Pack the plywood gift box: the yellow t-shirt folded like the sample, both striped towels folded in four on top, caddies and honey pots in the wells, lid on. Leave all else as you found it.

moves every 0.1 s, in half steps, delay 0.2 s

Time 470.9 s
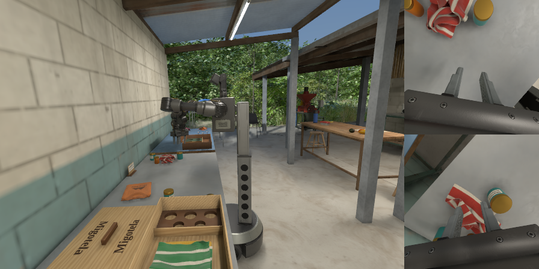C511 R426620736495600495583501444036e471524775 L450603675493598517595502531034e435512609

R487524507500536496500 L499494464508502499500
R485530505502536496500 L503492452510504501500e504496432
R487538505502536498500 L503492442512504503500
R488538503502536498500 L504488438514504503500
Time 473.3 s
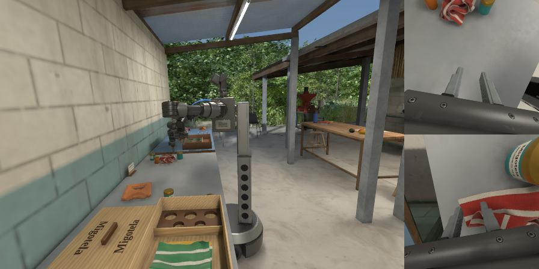C511 R418645740500600500519500402036e467546761 L451598641490591541597500524034e449518555

R500522500
R500516500
R500508500
hold
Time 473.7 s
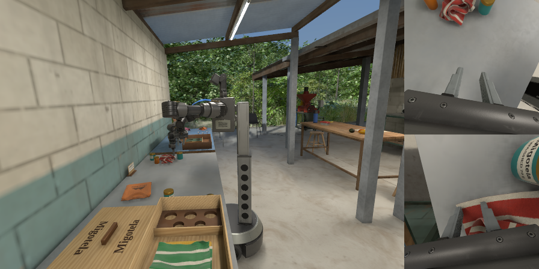C511 R418651740500600500519500402036e467550758 L451598641490591541597500524034e449518555

hold
hold
R500502500
R500504500
R500506500
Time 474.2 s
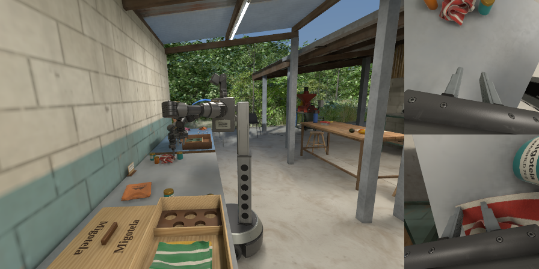C511 R418651740500600500519500402036e467550758 L451598641490591541597500524034e449518555

R500506500
R500506500
R500508500
R500506500500500500494
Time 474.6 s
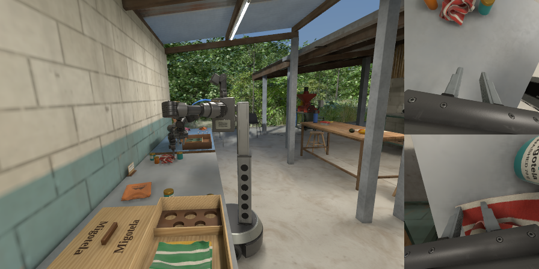C511 R418652740500600500519500402036e467551758 L452597641490591541597500524034e449518555

hold
hold
hold
R502506500500500500494
